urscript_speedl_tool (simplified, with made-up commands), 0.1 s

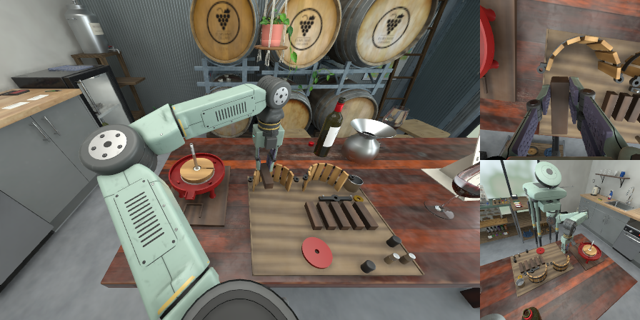R 84 375 422, 1 100 0, 99 -1 13, 27. Base. Head 0 40. Camera 555, 0 64 77, 100 0 0

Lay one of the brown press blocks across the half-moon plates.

speedl(in_tool([0.116, -0.222, -0.019, 0.04, 0.00, 0.20]), a=5)
rq_move(222)
set_base([0.000, 0.000, 0.00])
set_head([0.00, 0.00])
